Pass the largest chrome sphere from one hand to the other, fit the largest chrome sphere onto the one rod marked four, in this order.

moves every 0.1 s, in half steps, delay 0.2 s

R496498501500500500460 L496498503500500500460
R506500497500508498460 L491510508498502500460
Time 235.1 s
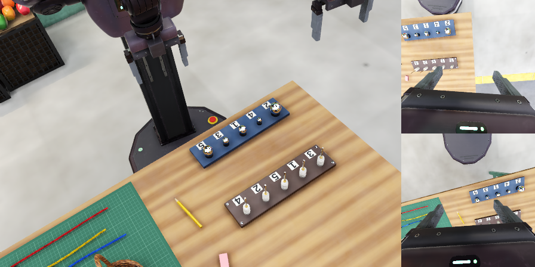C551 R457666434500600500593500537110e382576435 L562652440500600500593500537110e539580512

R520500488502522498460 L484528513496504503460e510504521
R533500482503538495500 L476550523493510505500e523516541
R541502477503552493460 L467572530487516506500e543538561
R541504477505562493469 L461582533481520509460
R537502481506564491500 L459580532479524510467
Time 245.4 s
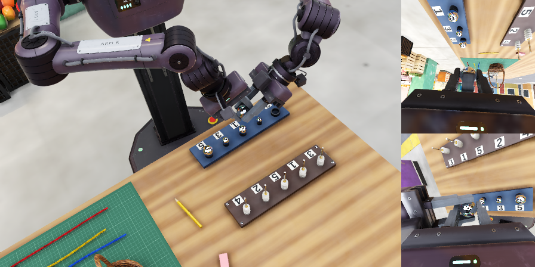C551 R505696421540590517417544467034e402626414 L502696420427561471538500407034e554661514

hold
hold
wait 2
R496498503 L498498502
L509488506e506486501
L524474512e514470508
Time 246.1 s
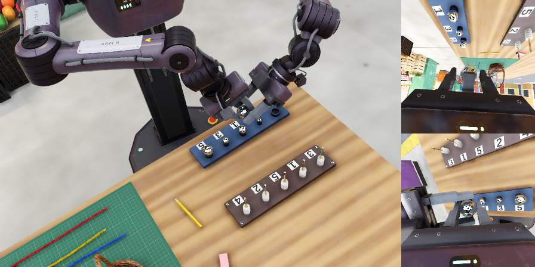C551 R505697421540590517416544467034e402626414 L502695420427561471538500407050e554661514

L542462519e519454517
R498496500 L554456527e522444521
R495496485500504500500 L566452531e520440523
R494498467498508500500 L575452533e516440522
R492498443498514502500 L570460530e511446516
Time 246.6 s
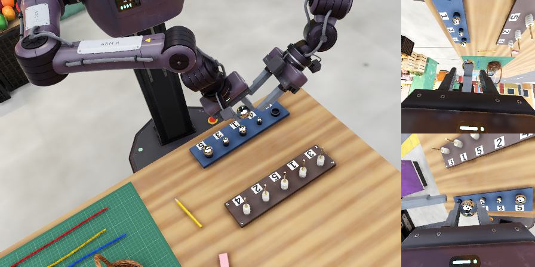C551 R505696419540590516416544468034e402626414 L515686425427561470538500407050e559648521

R493498424501520504500 L557472526e508458509
R492500418501528504500 L542484519e504472501
R492500420499534504500 L529490513e502480498
R493500428497536505500 L514494508e501488494
R493502438497536505500 L501496506
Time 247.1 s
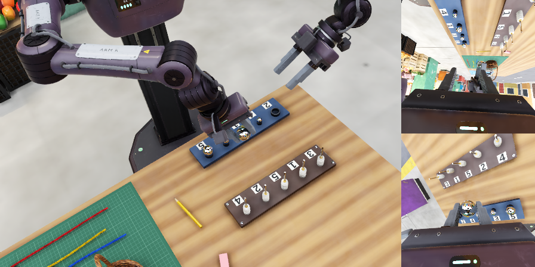C551 R504697401540591509410541484034e403626414 L530679431427561470538501407050e561638525

R493502448498536502500
R492502455498536502500
R493502459498536500500
R495504462498536500500
R494504465498536498500
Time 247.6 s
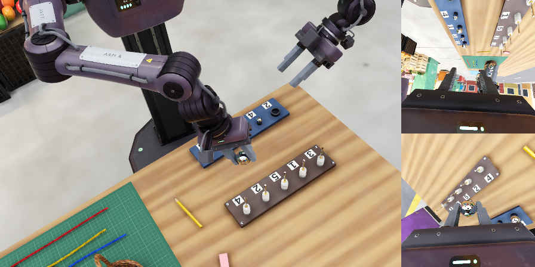C551 R503698385537593494409537516034e407626415 L531679432427561471538501407050e561636526

R494504468498534498500
R495506470497534496500
R495506474497536496500
R494508477497536494500
R494508479497534494500
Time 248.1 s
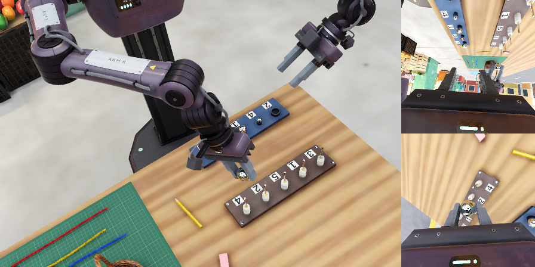C551 R502701375533592478422540548034e409629416 L531679432427561471538501407050e561636525

R493512481497530494500
R495516485497524494500
R496524487497514496500
R496530490
R496528499
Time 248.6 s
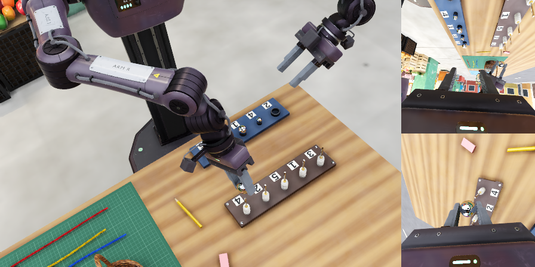C551 R502705369531590469437544564034e410632417 L531679432427561471538501407050e561636525

R496516503500500500500
R496506503
R496500503
hold
hold
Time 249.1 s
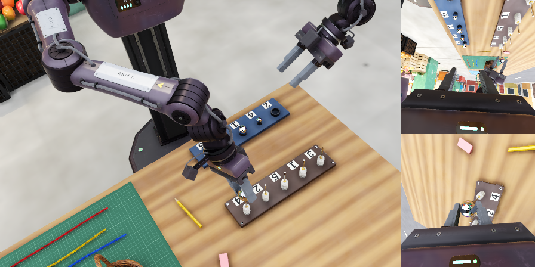C551 R501711368530590468438544565034e411636417 L531679432427561471538501407050e561636526

hold
hold
R496494503
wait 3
R494500503
R495504505
R494504503
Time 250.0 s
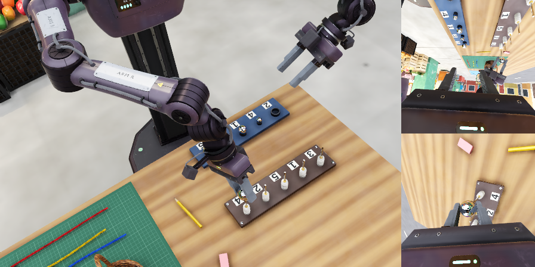C551 R501710369530590468438544565034e411635417 L531679432427561471538501407050e561636526

R496502503
hold
hold
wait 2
R496498501
R496500501
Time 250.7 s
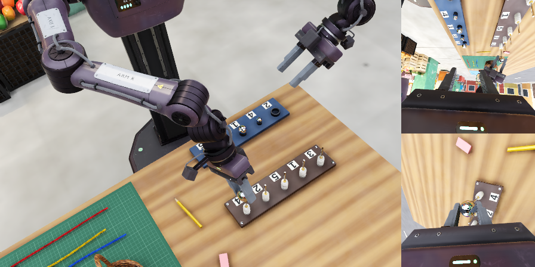C551 R501712369530590468438544565034e411636417 L531679432427561471538501407050e561636525

R496504503
R496508503
R496508503
R496508503
R496508503
R496508503
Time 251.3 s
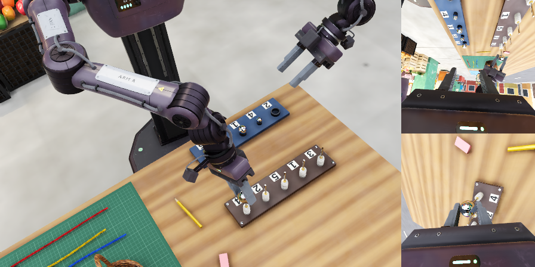C551 R501714369530590468438544565034e411638417 L531679431427561471538501407050e561636525

R496508503
R496508503e509500505
R496508503
R496506503
hold
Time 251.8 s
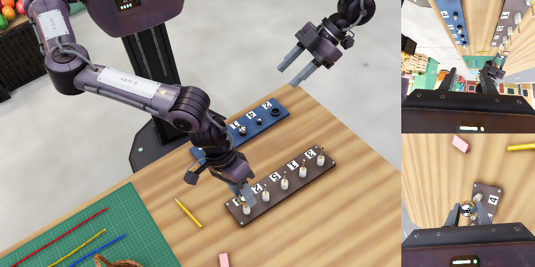C551 R501716369531590468438544565034e411638417 L531679432427561471538501407050e561636525

hold
R498500500
hold
hold
hold
R496498503
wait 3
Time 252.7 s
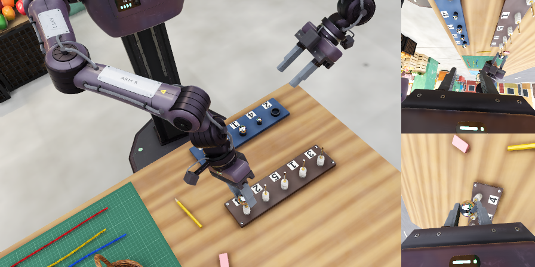C551 R501716369531590468438544565034e412638418 L531679432427561471538501407050e561636525

R498498502500500500516
hold
hold
hold
R496498501
hold
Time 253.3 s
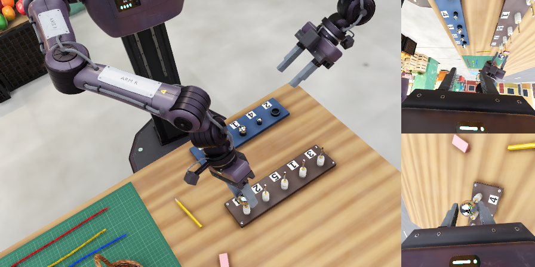C551 R501716369531590468438544565050e412638418 L531679432427561471538501407050e561636525

R494494503
R489482508
R484464515
R478436522
R472414527
